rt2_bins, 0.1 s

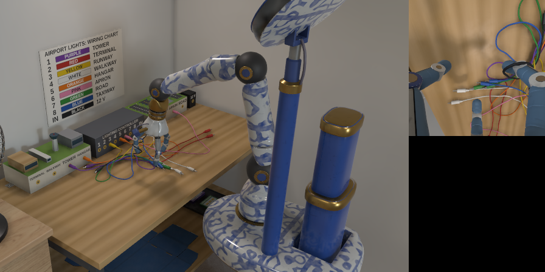R 454 86 110, 13 3 -99, 80 -60 9, 89, tips 0 -53 147, 45 27 147, -45 26 147. Base. Camera -513 1217 960, 49 -74 -46, -82 -57 4

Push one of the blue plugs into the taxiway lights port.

0 130 127 132 128 123 130 95 128 128 128 128 128 128 128 128 128 128 128 128
